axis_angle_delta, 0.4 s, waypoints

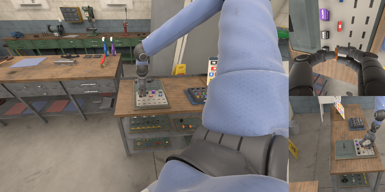R 661 -443 84, 22 -14 -97, -81 52 -26, 2, tips 0 -15 158, 15 10 160, -15 10 160. Base. Head -37 40. Camera 123 -58 612, 61 -46 -65, -61 -80 0

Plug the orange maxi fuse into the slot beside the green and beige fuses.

position: -7.7 -12.9 1.5; rotation: 0.54 0.84 -0.06 4.6; gripper: 0.0; thumb: 0.0 1.9 -1.2; index: 0.0 -1.6 -0.9; middle: 0.0 -1.6 -0.9
base: 0.0 0.0 0.0
head: 0.1 0.0
